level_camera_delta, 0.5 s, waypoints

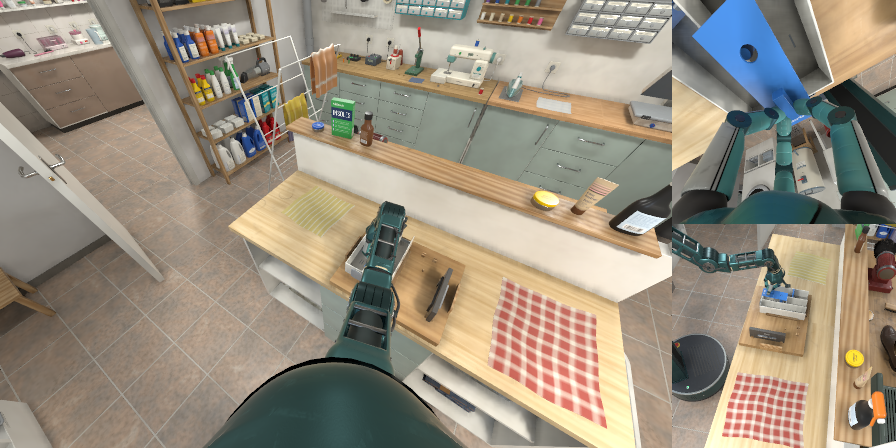R 132 724 480, -9 97 -21, -7 -22 -97, 5, tips 0 -6 150, 18 11 152, -5 3 149. Base. Camera 869, 0 75 66, 100 0 0

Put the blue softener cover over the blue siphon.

R496510502506500497528t500527480i461477468m531482470 B500500500
